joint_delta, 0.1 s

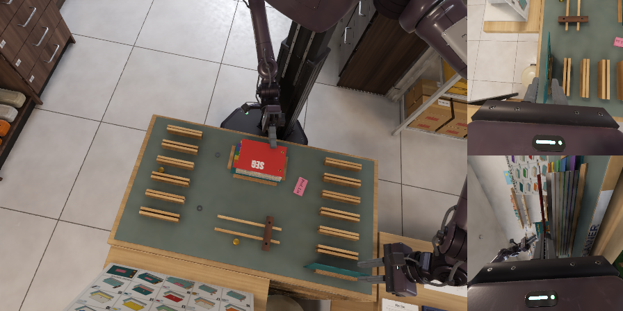R joints -21 2 -48 76 6 29 -101, 311 169 61, 74 67 -4, -3 -2 -100, 0. L joints 85 75 -120 57 -39 43 24, 478 578 143, 35 -38 -86, -86 -48 -14, 26. Torso joints 904. Base. Camera 770 323 988, -34 -22 -91, -65 76 6

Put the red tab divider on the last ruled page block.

R482497517525484462484499 L451428484402507574522500 T501 B500500500
